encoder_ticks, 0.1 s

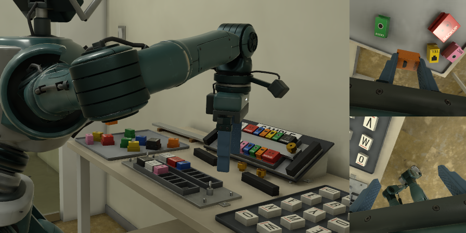R joints 127 75 -112 116 -75 99 72, 370 -345 212, 0 0 -100, -52 -86 0, 110. L joints 68 108 -78 92 -84 81 -75, 254 631 93, -2 0 -100, -86 -51 2, 36. Torso joints 320. Base. Camera 79 -1062 435, 24 95 -19, 97 -24 3
3497,2900,778,3372,1191,3171,2867,110,2818,3279,1159,3094,1094,2975,1193,36,320,0,0,2048

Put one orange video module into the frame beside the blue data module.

3495,2900,776,3373,1190,3169,2866,110,2847,3270,1181,3198,1075,3014,1299,26,321,0,0,2048
